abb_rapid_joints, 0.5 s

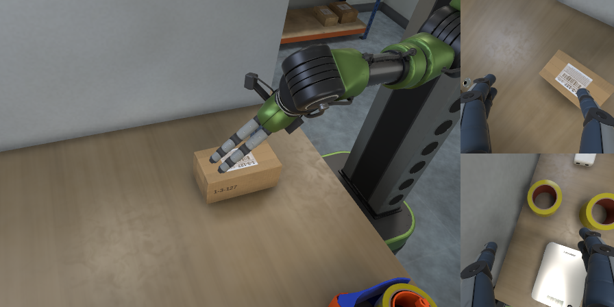R joints 13 26 67 47 -104 53, 652 -235 176, 30 20 -93, 41 -91 -6, 126, tips 0 -75 146, 12 74 147, -12 74 147. L joints 10 21 79 33 -111 22, 639 220 191, 47 -22 -86, -77 -57 -28, 126, tips 0 74 146, 12 -73 147, -12 -73 147. Torso joints 726. Camera 895 681 711, -32 -62 -72, -92 37 9
T_ROB_R: MoveAbsJ [13.1,26.3,67.0,47.2,-103.7,52.5], vmax, fine, tool0;
T_ROB_R: g_MoveTo 126.1;
T_ROB_R: Set_thumb [0.0,-74.8,145.6];
T_ROB_R: Set_index [11.5,73.6,146.7];
T_ROB_R: Set_middle [-11.5,73.6,146.7];
T_ROB_L: MoveAbsJ [9.9,21.0,78.9,32.7,-111.4,22.4], vmax, fine, tool0;
T_ROB_L: g_MoveTo 126.1;
T_ROB_L: Set_thumb [0.0,74.1,145.5];
T_ROB_L: Set_index [11.5,-73.0,146.6];
T_ROB_L: Set_middle [-11.5,-73.0,146.6];
Set_torso [726.4];

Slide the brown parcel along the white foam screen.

T_ROB_R: MoveAbsJ [17.2,21.6,73.2,53.6,-99.4,44.2], vmax, fine, tool0;
T_ROB_L: MoveAbsJ [10.0,4.9,93.7,43.8,-94.7,35.3], vmax, fine, tool0;
T_ROB_L: Set_thumb [0.0,73.1,145.5];
T_ROB_L: Set_index [11.5,-72.0,146.6];
T_ROB_L: Set_middle [-11.5,-72.0,146.6];
